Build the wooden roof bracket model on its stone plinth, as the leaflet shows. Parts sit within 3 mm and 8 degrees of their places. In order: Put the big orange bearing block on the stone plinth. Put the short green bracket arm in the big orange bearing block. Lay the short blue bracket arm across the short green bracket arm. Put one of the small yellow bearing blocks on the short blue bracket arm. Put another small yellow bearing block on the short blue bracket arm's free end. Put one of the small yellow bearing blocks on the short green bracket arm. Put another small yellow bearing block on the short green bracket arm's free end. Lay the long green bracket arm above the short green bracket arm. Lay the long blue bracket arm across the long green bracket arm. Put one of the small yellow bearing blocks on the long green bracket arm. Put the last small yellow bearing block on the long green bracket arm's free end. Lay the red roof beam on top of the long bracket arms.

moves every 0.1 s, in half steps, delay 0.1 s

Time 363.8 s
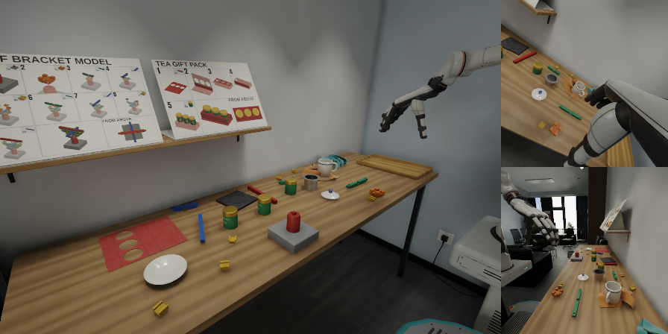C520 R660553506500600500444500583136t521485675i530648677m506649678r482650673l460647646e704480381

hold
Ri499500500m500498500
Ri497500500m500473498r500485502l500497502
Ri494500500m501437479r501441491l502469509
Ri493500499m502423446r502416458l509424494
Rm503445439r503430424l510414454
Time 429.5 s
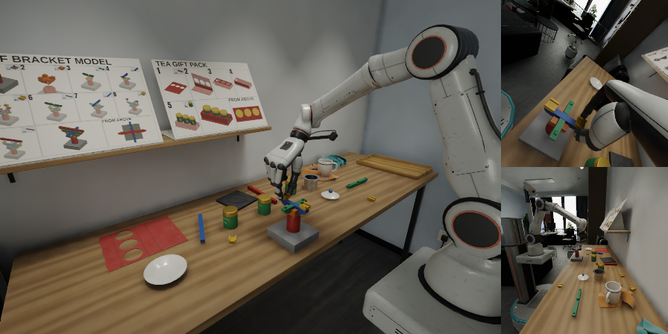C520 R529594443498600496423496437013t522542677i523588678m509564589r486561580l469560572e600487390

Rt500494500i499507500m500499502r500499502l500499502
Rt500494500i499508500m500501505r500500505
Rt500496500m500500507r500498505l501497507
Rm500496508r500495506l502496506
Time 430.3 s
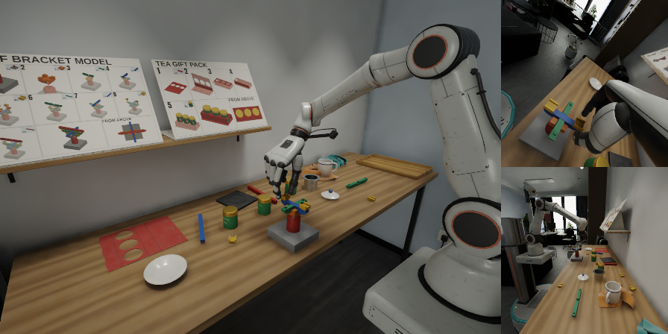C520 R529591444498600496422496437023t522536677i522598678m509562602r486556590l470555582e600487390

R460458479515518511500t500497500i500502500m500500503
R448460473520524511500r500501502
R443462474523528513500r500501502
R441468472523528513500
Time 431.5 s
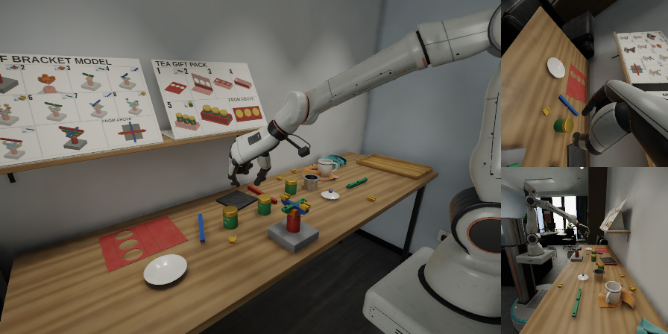C520 R495578432493590544401500484027t521533677i522599678m509562606r486557594l470555585e612479361

R481506491510508501500
R480506489509508503500
R483504489509508503500
R484506491509506503500
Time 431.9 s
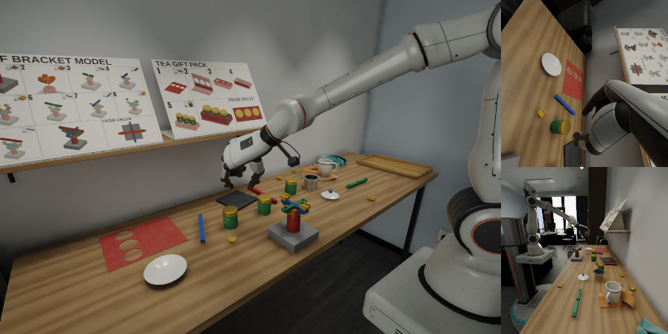C520 R490580430496586551400500491027t521533677i522599678m509562606r486557594l470555585e610479361

R486518492507506501500
R490530496504504501500
R493534496504502501500
R496534496504502501500
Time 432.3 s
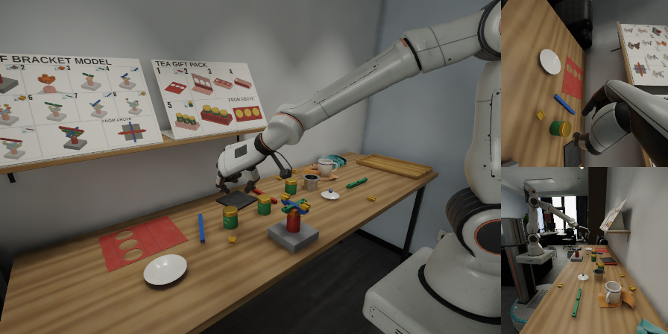C520 R488585429497584554400500494027t521533677i522599678m509562606r486557594l470555585e605480362

R496534496503504500500
R494534497501504501500
R494536497503502503500
R497538497504502501500
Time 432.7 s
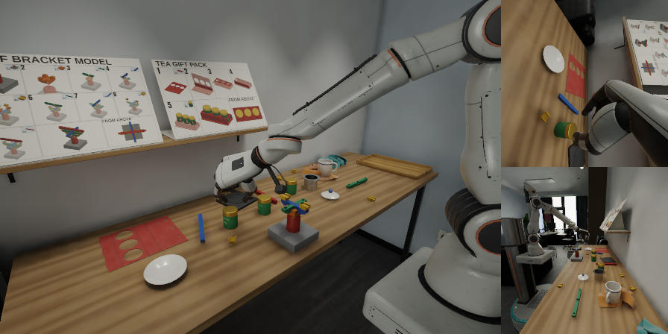C520 R486594428498583556400500497027t521533677i522599678m509562606r486557594l470555585e600481364

R497538497503502500500
R496540499503502500500
R496542499
R494552497501504501500
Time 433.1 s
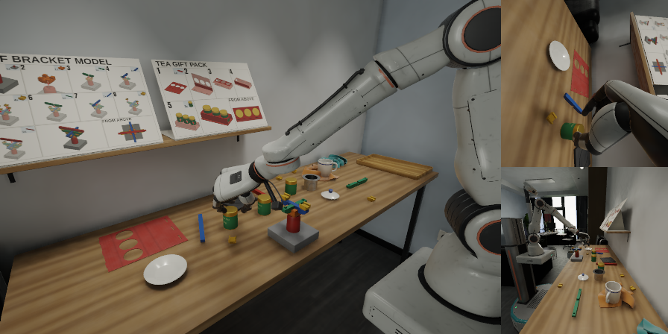C520 R485604428500582558400500499027t521533677i522599678m509562606r486557594l470555585e593483366

R494564497504504501500
R493568496504502501500
R496562496501502501500
R497548497501502501500
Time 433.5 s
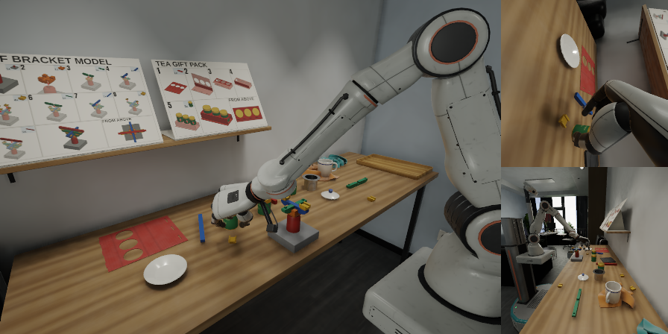C520 R483617428501581559400500501027t521533677i522599678m509562606r486557594l470555585e585486369

R500524497
R501504499
hold
hold
